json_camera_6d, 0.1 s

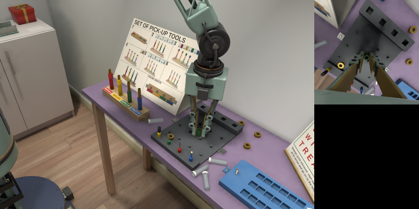R 152 88 907, 0 80 60, 95 19 -24, 18. Camera 637, 1 -80 -59
{"arm": {"position": [0.152, 0.088, 0.907], "rotation": [0.309, -0.566, 0.764, 0.951, 0.188, -0.245], "gripper": 0.018}}

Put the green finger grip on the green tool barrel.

{"arm": {"position": [0.151, 0.082, 0.904], "rotation": [0.309, -0.567, 0.764, 0.951, 0.187, -0.246], "gripper": 0.000}}
